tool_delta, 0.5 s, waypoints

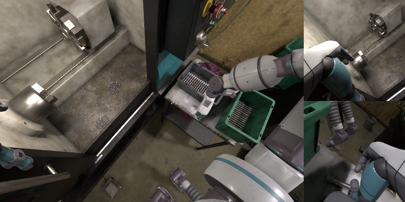R 334 897 295, 8 99 11, -58 13 -81, 10, tips 24 37 133, 26 79 135, 8 54 93. L -283 281 46, 0 100 0, 68 0 -73, 119, tips 21 14 152, 30 -130 154, 6 -130 154. Camera 927, 0 92 38, 100 0 0

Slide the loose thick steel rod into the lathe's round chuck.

R496488533503500500499t500500500i500500500m500500499 L500500500500500500500
